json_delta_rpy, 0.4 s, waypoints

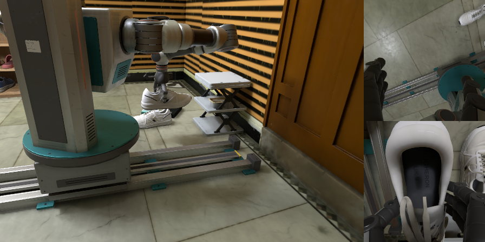R 438 -191 263, 0 0 -100, 84 54 1, 65, tips 0 -45 145, 23 39 147, 0 38 147, -23 40 147. L 356 372 697, 0 0 -100, 0 -100 0, 126, tips 0 76 145, 23 -74 147, 0 -74 147, -23 -74 147. Base. Camera -799 -577 695, 89 20 -40, 23 -97 3

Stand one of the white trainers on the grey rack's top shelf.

{"right": {"position": {"x": 65.2, "y": -34.4, "z": 128.3}, "rotation": {"roll": -0.2, "pitch": 0.0, "yaw": -2.8}, "grip": 0.40, "thumb": {"thumb_x": 0.0, "thumb_y": 23.1, "thumb_z": -3.6}, "index": {"index_x": 0.0, "index_y": -13.5, "index_z": -1.8}, "middle": {"middle_x": 0.0, "middle_y": -13.0, "middle_z": -1.9}, "ring": {"ring_x": 0.0, "ring_y": -13.1, "ring_z": -1.8}}, "left": {"position": {"x": -0.1, "y": 0.2, "z": 0.2}}, "base": {"forward": -0.1, "left": 0.2, "turn_left": 0.0}}
